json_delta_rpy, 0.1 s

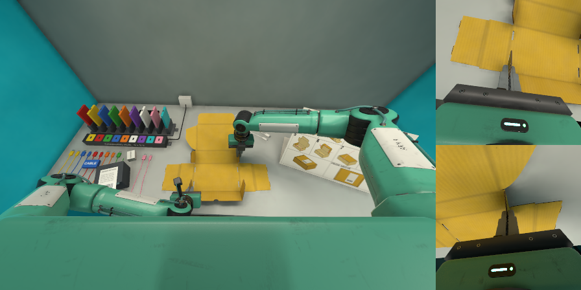R 533 -104 67, -12 -1 -99, 1 -100 1, 2. L 357 121 56, 66 0 -75, 1 -100 1, 2. Base. Head 0 55. Camera 127 0 733, 57 0 -82, 0 -100 0

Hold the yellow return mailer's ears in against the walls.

{"right": {"position": {"x": -5.2, "y": 0.8, "z": 0.2}, "rotation": {"roll": 0.2, "pitch": -3.9, "yaw": 0.2}, "grip": 0.00}, "left": {"position": {"x": 3.1, "y": 0.6, "z": 0.0}, "rotation": {"roll": -0.1, "pitch": 3.8, "yaw": 0.0}, "grip": 0.00}}
